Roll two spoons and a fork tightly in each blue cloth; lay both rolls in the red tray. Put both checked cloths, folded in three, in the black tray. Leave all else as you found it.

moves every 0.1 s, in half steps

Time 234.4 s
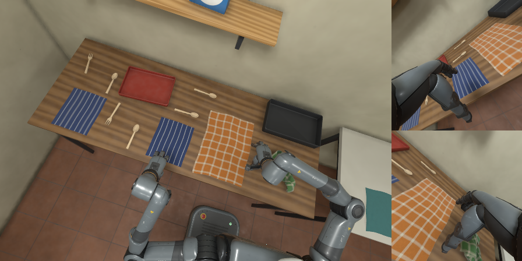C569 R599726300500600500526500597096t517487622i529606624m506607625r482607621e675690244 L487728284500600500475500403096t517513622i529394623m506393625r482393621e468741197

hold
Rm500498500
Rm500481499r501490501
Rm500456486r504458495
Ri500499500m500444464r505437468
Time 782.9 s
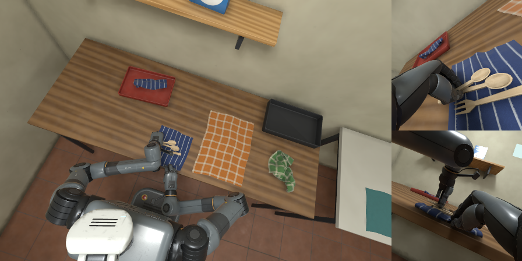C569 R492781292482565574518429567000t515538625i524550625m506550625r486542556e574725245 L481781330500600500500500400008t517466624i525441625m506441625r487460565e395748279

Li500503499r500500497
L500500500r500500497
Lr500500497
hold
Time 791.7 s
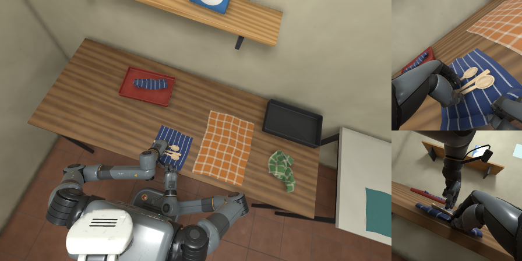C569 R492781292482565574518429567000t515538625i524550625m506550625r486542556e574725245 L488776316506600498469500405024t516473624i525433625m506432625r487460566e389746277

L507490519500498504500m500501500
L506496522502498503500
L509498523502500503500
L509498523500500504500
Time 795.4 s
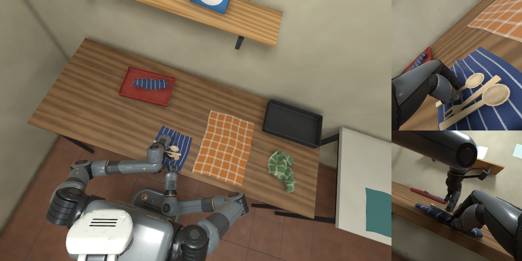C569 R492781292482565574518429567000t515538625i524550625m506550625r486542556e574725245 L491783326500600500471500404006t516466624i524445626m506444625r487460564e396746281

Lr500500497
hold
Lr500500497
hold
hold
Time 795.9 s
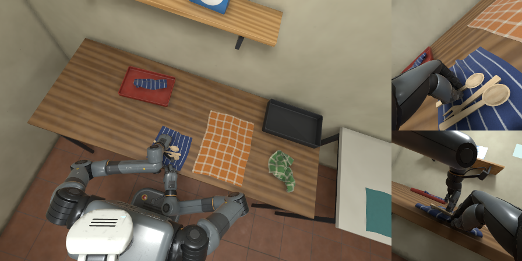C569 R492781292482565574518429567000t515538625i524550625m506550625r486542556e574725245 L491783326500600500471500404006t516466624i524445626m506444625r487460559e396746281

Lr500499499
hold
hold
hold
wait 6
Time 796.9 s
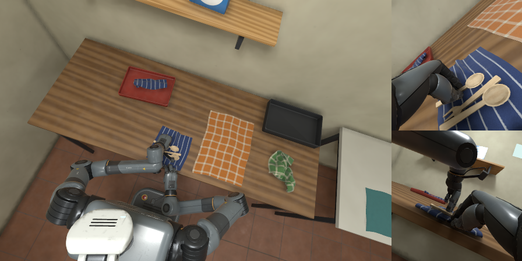C569 R492781292482565574518429567000t515538625i524550625m506550625r486542556e574725245 L491783326500600500471500404006t516466624i524445626m506444625r487459559e396746281

hold
L500498500
L500494500
L500486500e498494508
L500482500
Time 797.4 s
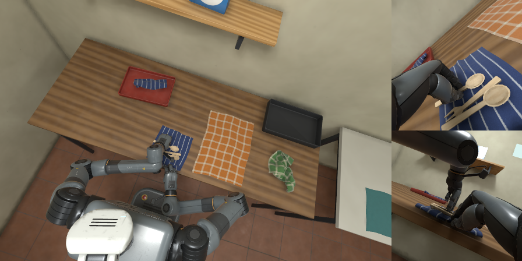C569 R492781292482565574518429567000t515538625i524550625m506550625r486542556e574725245 L491781326500600500471500404006t516467624i524445626m506444625r487459559e396746282

L500480500
L501480497
L500482493500502500500
L503486489500504500500
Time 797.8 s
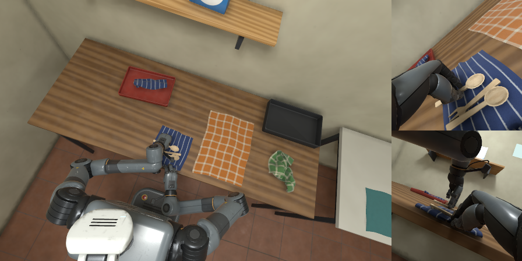C569 R492781292482565574518429567000t515538625i524550625m506550625r486542556e574725245 L491777325500600500470500405006t516467624i524445626m506444625r487459559e396745283

L500490486500506500500
L501492483500506500500
L500494481500506500500
L502494480500506500500
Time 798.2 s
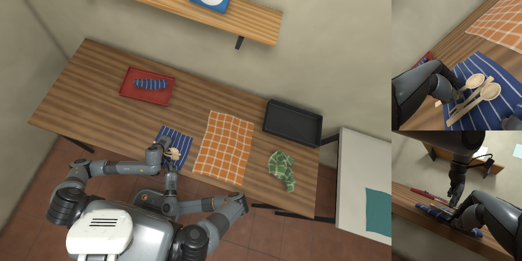C569 R492781292482565574518429567000t515538625i524550625m506550625r486542556e574725245 L491775321500600500465500406006t516467624i524445626m506444625r487459559e395745283

L502496480500508500500
L501498483500508500500
L501502483500508500500
L500504481500506500500
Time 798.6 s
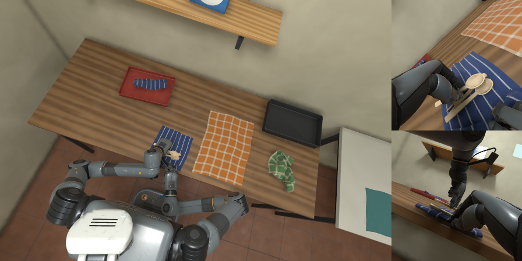C569 R492781292482565574518429567000t515538625i524550625m506550625r486542556e574725245 L492775318500600500461500408006t516467624i524445626m506444625r487459559e394745282

L499506484500506500500
L502506487500506500500
L501504490
L500502493500502500500
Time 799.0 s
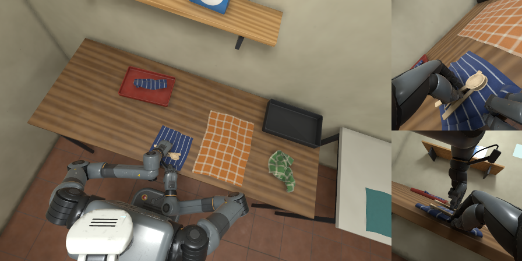C569 R492781292482565574518429567000t515538625i524550625m506550625r486542556e574725245 L492776315500600501457500410006t516467624i524445626m506444625r487459559e393746281

hold
hold
hold
hold
L499502498500496500500
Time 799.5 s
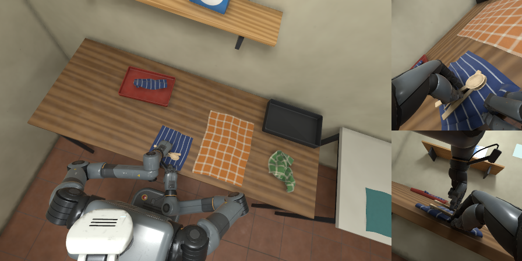C569 R492781292482565574518429567000t515538625i524550625m506550625r486542556e574725245 L492776314500600501457500410006t516467624i524445626m506444625r487459559e392746281

L498504497500492500500
L500506496500490500500
L500506496500490500500
L500506496500490500500
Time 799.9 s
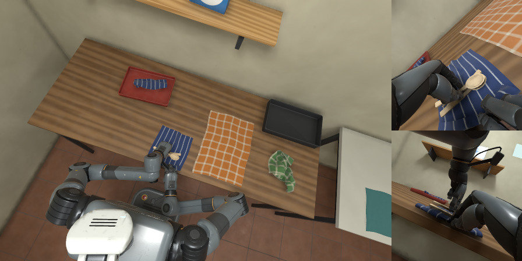C569 R492781292482565574518429567000t515538625i524550625m506550625r486542556e574725245 L491778313500600500464500407006t516467624i524445626m506444625r487459559e394747279

L498506497500490500500
L499506498500492500500
L499508498
L499508498500498500500e499498503
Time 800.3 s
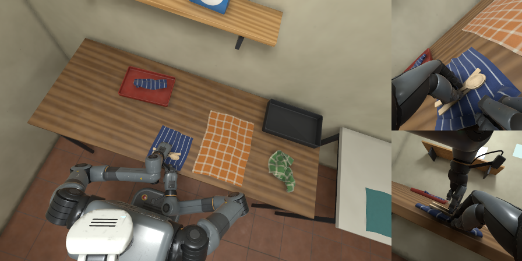C569 R492781292482565574518429567000t515538625i524550625m506550625r486542556e574725245 L491779313500600501468501405006t516467624i524445626m506444625r487459559e395748278

L500506500
L500506500
L500508500
hold
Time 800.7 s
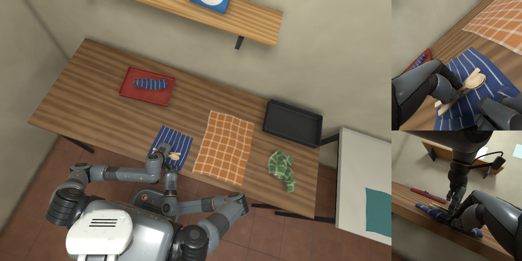C569 R492781292482565574518428567000t515538625i524550625m506550625r486542556e574725245 L491779313500600501468501405006t516467624i524445626m506444625r487459559e395748278

hold
L500508500498500501500t501493498i500505498m500503499r500499499
Lt500498500i500501500m500501500r500499500
Lt500501500i500499500m500499500r500501500
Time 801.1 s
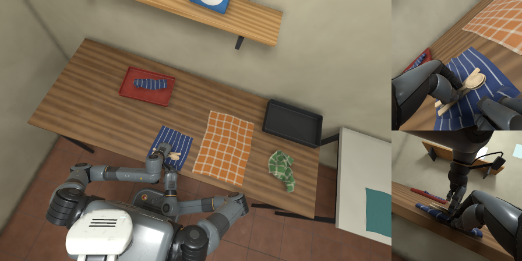C569 R492781292482565574518428567000t515538625i524550625m506550625r486542556e574725245 L491780313500600500469500405006t516467624i524445626m506444625r487458558e395748278

R500500500 Lt500501500i500498500m500498500r500501501
Lt500502500i500497500m500498500
Lt500502500i500497500m500497500
Lt501506499i501492499m500494499r500500501
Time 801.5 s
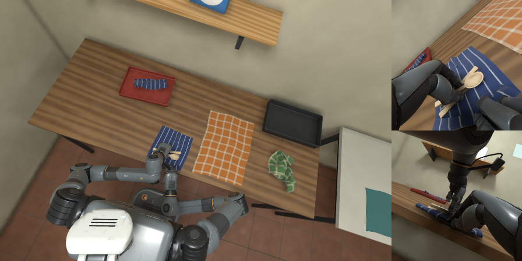C569 R492781292482565574518428567000t515538625i524550625m506550625r486542556e574725245 L491780313500600500468500405012t515470624i524442626m506441625r487459559e395748278

Lt501507499i501490498m500491499r500501504
Lt501504499i501487498r500501506
Li501494500m500496500
Lt500499500i500499500r500500504
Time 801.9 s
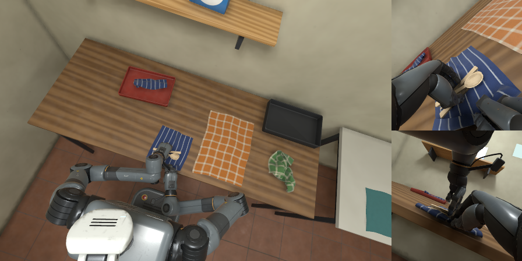C569 R492781292482565574518429567000t515538625i524550625m506550625r486542556e574725245 L491780313500600500468500405026t516474623i526431625m506433624r487460565e395748278

hold
Li500502500
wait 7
L500494500
L500486500
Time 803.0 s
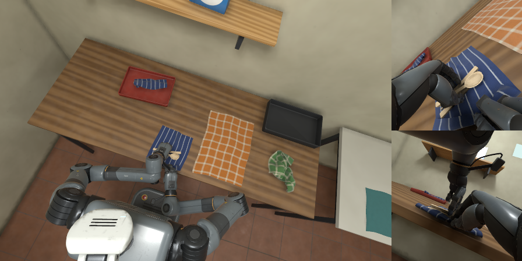C569 R492781292482565574518429567000t515538625i524550625m506550625r486542556e574725245 L491780313500600500468500405025t516474624i525433625m506433624r487460566e395748278

L499478498
L497474499
L492474498502500496500
L486476497505500492500
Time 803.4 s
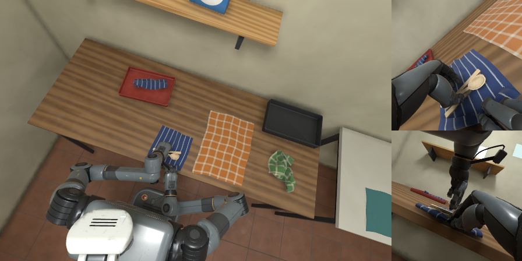C569 R492781292482565574518429567000t515538625i524550625m506550625r486542556e574725245 L491775313501600501468501405025t516474624i525433625m506433624r487460566e394748279

L478482495507502489500
L472486496509502488500
L469492496510500486500
L471492495509500485500e443482476
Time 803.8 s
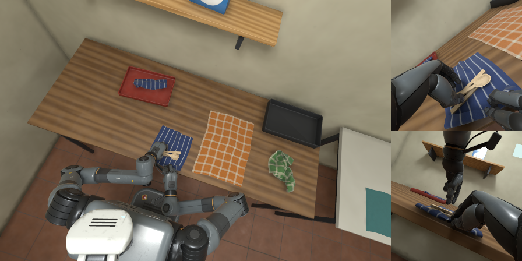C569 R492781292482565574518429567000t515538625i524550625m506550625r486542556e574725245 L485772312510599507468510406025t516474624i525433625m506433624r487460566e385746274

L471492495509502485500
L471492495509502485500
L471494495509502485500
L470496493511500484500
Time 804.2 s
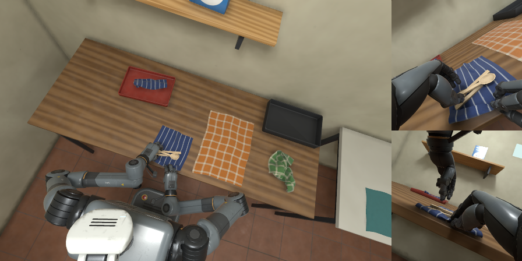C569 R492781292482565574518429567000t515538625i524550625m506550625r486542556e574725245 L480770311521597513468520407025t516474624i525433625m506433624r487460566e373741268

L472500489512500485500
L475502487515502486500
L479504485515502486500
L482508483515502486500
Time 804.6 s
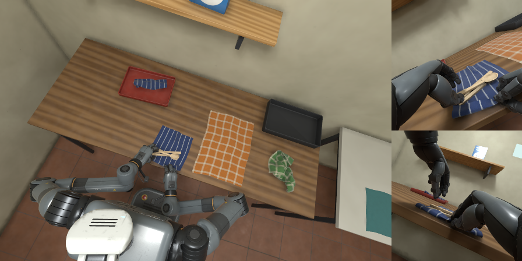C569 R492781292482565574518429567000t515538625i524550625m506550625r486542556e574725245 L475770309531593522470531410025t516474624i525433625m506433624r487460566e363736259

L485510479516502488500e471480461
L485512479516504488500
L487510482514504489500
L489510486513502490500
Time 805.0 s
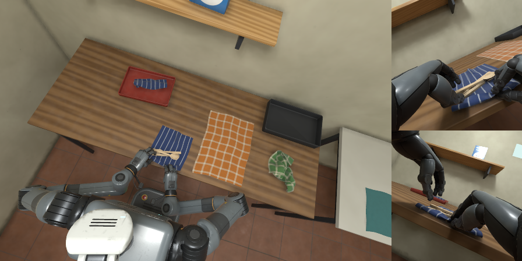C569 R492781292482565574518429567000t515538625i524550625m506550625r486542556e574725245 L471772305541586532471545415025t516474624i525433625m506433624r487460566e358732251

L491506489509502492500
L495506492506502494500
hold
hold
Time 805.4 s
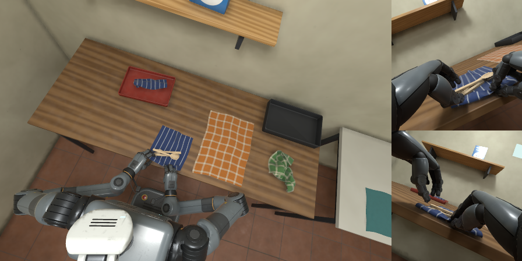C569 R492781292482565574518429567000t515538625i524550625m506550625r486542556e574725245 L470773303545582535473550418025t516474624i525433625m506433624r487460566e356730248

hold
hold
L505496504496498505500
L510492508491496508500
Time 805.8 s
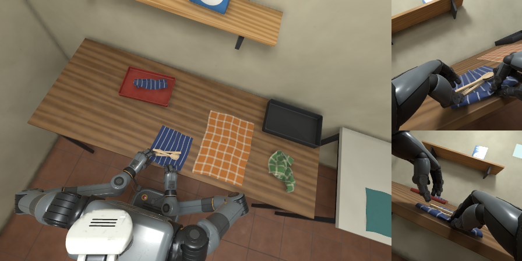C569 R492781292482565574518428567000t515538625i524550625m506550625r486542556e574725245 L471773303543584534472548417025t516474624i525433625m506433624r487460566e357731248

L518490510485496509500
L523488511481496512500
L525486513479496515500
L525486513479496515500
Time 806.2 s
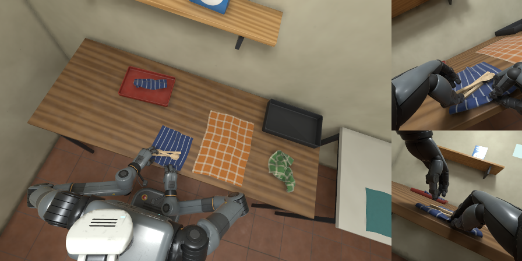C569 R492781292482565574518429567000t515538625i524550625m506550625r486542556e574725245 L475770306534591523471533410025t516474624i525433624m506433624r487460566e363737254

L526486512479496515500
L526486515479496515500
L526486515479498515500e554526553
L526488515478496514500e556522552
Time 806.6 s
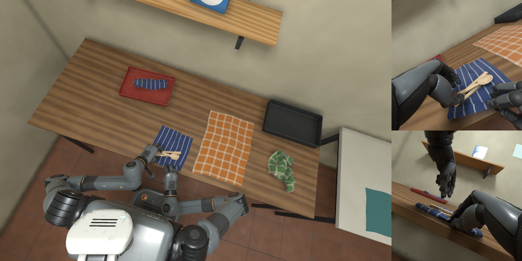C569 R492781292482565574518429567000t515538625i524550625m506550625r486542556e574725245 L481768309523597509471516406025t516474624i525433624m506433624r487460566e374743264

L526490515478496514500
L527492514481496514500
L530494514480496513500
L533498515479496511500
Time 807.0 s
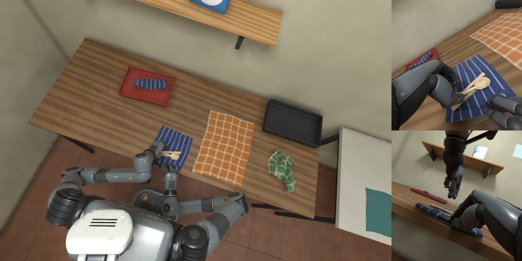C569 R492781292482565574518428567000t515538625i524550625m506550625r486542556e574725245 L487766311513599494474498404025t516474624i525433625m506433624r487460566e387747273

L535502514479494511500
L536504513479494508500
L537506515479494508500
L537508515479496508500
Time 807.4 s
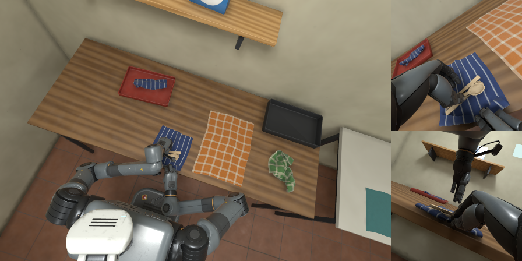C569 R492781292482565574518429567000t515538625i524550625m506550625r486542556e574725245 L493767313507598480478482404025t516474624i525433625m506433624r487460566e402749279

L537508515479496508500
L536508513479494508500
L536508513481494507500
L536510513481496507500
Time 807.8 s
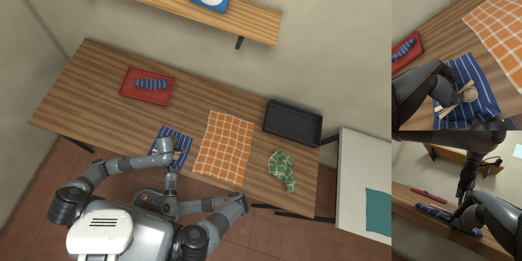C569 R492781292482565574518429567000t515538625i524550625m506550625r486542556e574725245 L502769316502593464484464408025t516474624i525433624m506433624r487460566e414748284

L533514512479496508500
L528518511479494508500e537480526
L521526508486496504500e513480529
L513532506491498501500e502488515
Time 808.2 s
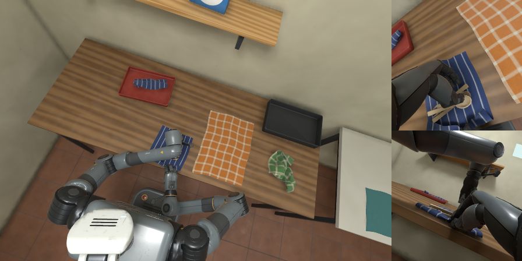C569 R493781292482565574518429568000t515538625i524550625m506550625r486542556e574725245 L508774318499588452489452413025t516474624i525433625m506433624r487460566e422744289

L507530503
L503526498497500499500
L501520497
L500514500
